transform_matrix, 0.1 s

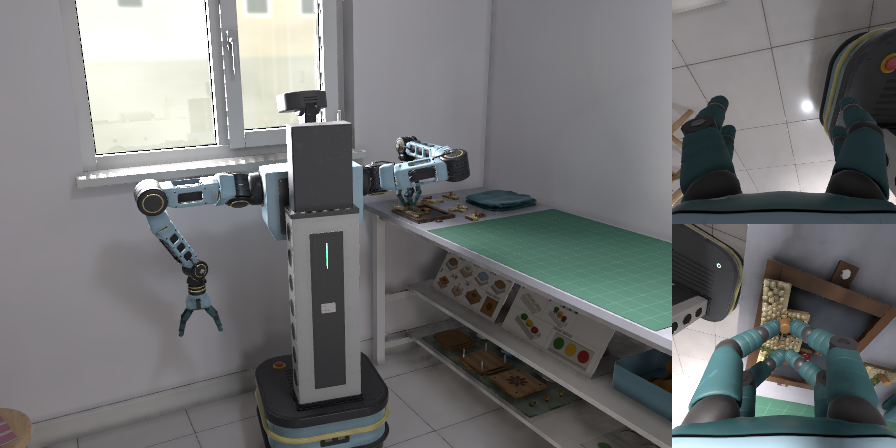R 251 -437 802, -8 -2 -100, 49 -87 -2, 7, tips 19 -10 131, 19 13 131, -19 7 130, -19 -5 131. L 101 394 458, 0 0 -100, 0 -100 0, 112, tips 19 66 131, 19 -66 131, -19 -66 131, -19 66 131. Base. Camera -1837 407 1365, 93 -24 -28, -26 -97 -2
right matrix: 0.868 0.491 -0.077 0.251 0.491 -0.871 -0.025 -0.437 -0.079 -0.016 -0.997 0.802; gripper: 0.007; thumb: 0.019 -0.010 0.131; index: 0.019 0.013 0.131; middle: -0.019 0.007 0.130; ring: -0.019 -0.005 0.131
left matrix: 1.000 0.000 -0.001 0.101 0.000 -1.000 0.000 0.394 -0.001 0.000 -1.000 0.458; gripper: 0.112; thumb: 0.019 0.066 0.131; index: 0.019 -0.066 0.131; middle: -0.019 -0.066 0.131; ring: -0.019 0.066 0.131
base: 0.000 0.000 0.000

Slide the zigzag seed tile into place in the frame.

right matrix: 0.891 0.453 -0.018 0.249 0.453 -0.891 -0.009 -0.439 -0.021 0.000 -1.000 0.806; gripper: 0.000; thumb: 0.019 -0.004 0.128; index: 0.019 0.002 0.127; middle: -0.019 -0.003 0.126; ring: -0.019 0.005 0.126
left matrix: 1.000 0.000 -0.001 0.101 0.000 -1.000 -0.001 0.394 -0.001 0.001 -1.000 0.458
